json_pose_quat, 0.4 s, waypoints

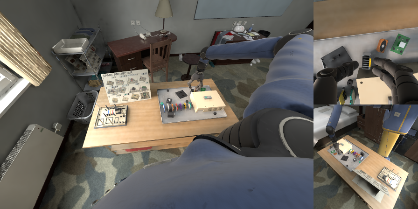R 666 -718 891, 0 0 -100, -49 -87 0, 39, tips 0 -31 176, 15 30 177, -15 30 177. Base. Head -26 53. Camera 123 -42 1645, 54 -26 -80, -43 -90 0
{"arm": {"position": [0.666, -0.718, 0.891], "rotation": [0.001, -0.967, 0.255, 0.002], "gripper": 0.039, "thumb": [0.000, -0.031, 0.176], "index": [0.015, 0.030, 0.177], "middle": [-0.015, 0.030, 0.177]}, "base": [0.000, 0.000, 0.000], "head": [-0.446, 0.920]}

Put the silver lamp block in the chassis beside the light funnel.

{"arm": {"position": [0.661, -0.717, 0.860], "rotation": [0.001, -0.969, 0.247, -0.002], "gripper": 0.042, "thumb": [0.000, -0.033, 0.177], "index": [0.015, 0.031, 0.178], "middle": [-0.015, 0.031, 0.179]}}
